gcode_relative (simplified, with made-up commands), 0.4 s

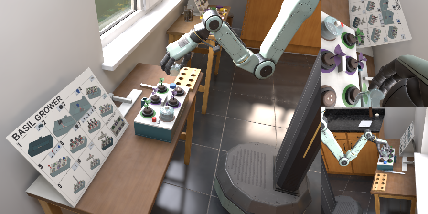R 559 211 193, 30 -29 -91, 70 72 0, 50, tips 19 20 149, 32 90 150, 8 90 149, -13 51 68. Base. Camera 281 1179 730, 27 -75 -60, -94 -33 -1

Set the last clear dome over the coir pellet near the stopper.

G91 G1 X-30.8 Y18.4 Z-42.5 A0.0 B-0.4 C-4.2 S35.3
M100 (thumb) 1.0 0.2 -0.9
M100 (ring) 0.0 1.0 -0.9
